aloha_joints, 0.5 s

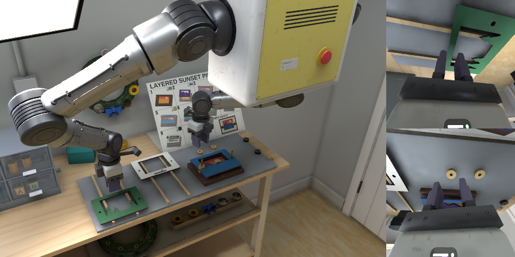R joints 27 14 -68 87 30 -86 49, 374 -14 72, -1 0 -100, 24 -97 0, 36. L joints 24 65 -79 104 45 -53 -39, 292 380 66, 1 1 -100, -100 2 -1, 21. Torso joints 724. Base. Camera -609 592 814, 74 -43 -51, -50 -87 1
[0.427, 1.129, -1.373, 1.821, 0.786, -0.920, -0.674, 0.22, 0.465, 0.239, -1.192, 1.524, 0.527, -1.501, 0.862, 0.38, 0.724, 0.000, 0.000, 0.000]

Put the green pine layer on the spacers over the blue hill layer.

[0.427, 1.129, -1.373, 1.820, 0.786, -0.920, -0.674, 0.22, 0.460, 0.231, -1.194, 1.475, 0.519, -1.459, 0.843, 0.38, 0.724, 0.000, 0.000, 0.000]
